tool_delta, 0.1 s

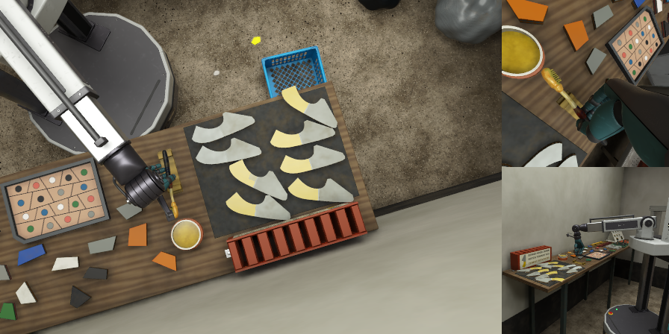R -227 1265 81, 47 80 37, -80 57 -21, 4, tips 15 38 122, 21 57 122, 5 56 123, -12 55 119, -27 53 107. Base. Camera 2144, 0 100 9, 100 0 0

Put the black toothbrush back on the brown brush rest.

R490507510483500497496t501514494i500494499m500494497r500501500l499500500
